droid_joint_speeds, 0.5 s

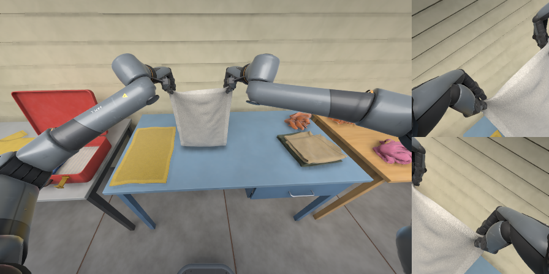R joints 87 66 -81 103 45 -40 70, 721 -93 1251, 40 18 -90, 87 22 44, 0, tips 15 37 124, 24 50 125, 6 50 126, -13 48 121. L joints 55 57 -39 107 38 -60 51, 706 148 1255, 42 -15 -89, -88 15 -44, 0, tips 17 -38 124, 24 -54 126, 6 -52 127, -13 -47 121. Torso joints 747. Base. Head 0 43. Camera 133 0 1507, 73 0 -68, 0 -100 0

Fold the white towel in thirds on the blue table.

[-0.22, 0.24, 0.07, 0.47, -0.34, -0.12, 0.29, 1.00, 0.000, 0.000, 0.000, 0.000, 0.000, 0.000, 0.000, 0.000, 0.000, 0.000, 0.000, 0.000, -0.35, 0.16, 0.09, 0.47, -0.20, -0.06, 0.23, 1.00, 0.000, 0.000, 0.000, 0.000, 0.000, 0.000, 0.000, 0.000, 0.000, 0.000, 0.000, 0.000, 0.000, 0.000, 0.000, 0.000, 0.00, 0.00]
